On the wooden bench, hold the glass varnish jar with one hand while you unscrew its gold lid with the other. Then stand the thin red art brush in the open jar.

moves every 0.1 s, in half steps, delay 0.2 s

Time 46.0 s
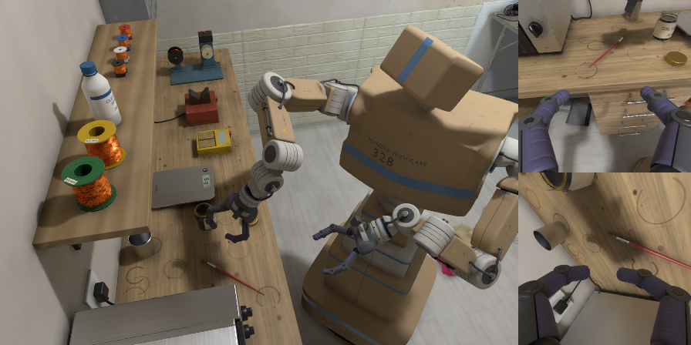C546 R467717400443581487577548459030t500475631i500522630e505644460 L537723386412547491489500599092t500555646i500446647e636727377

R519556457457580490500
R518556460461576492500
R517556465465566492500
R511550477474546497500
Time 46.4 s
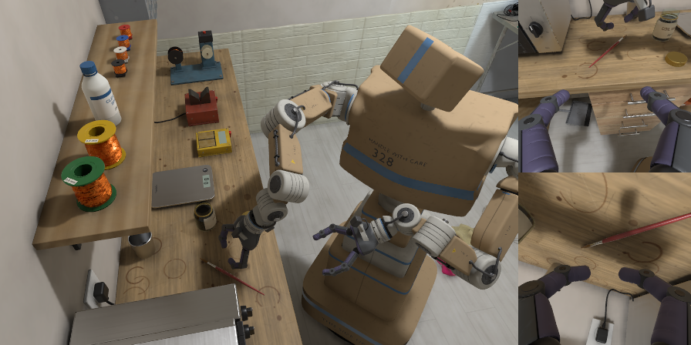C546 R471729391445583495539520410032t500475630i500524630e513655445 L537723386412547491489500599092t500555646i500446647e636727377

R506542488484526499500
R503530496493510499500
R502516504
hold
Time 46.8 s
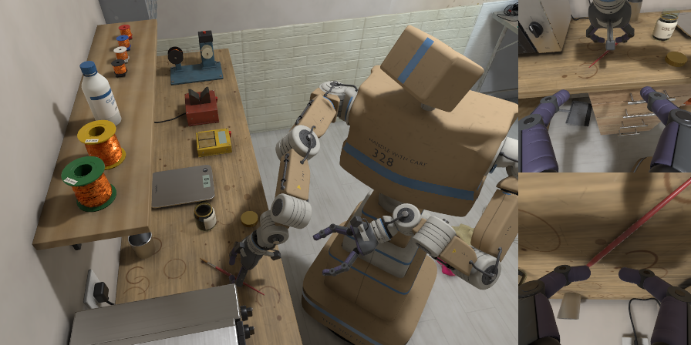C546 R473742385447585499503500400032t500475630i500524630e523669436 L537723386412547491489500599092t500555646i500446647e636727377

hold
R502496504
hold
hold
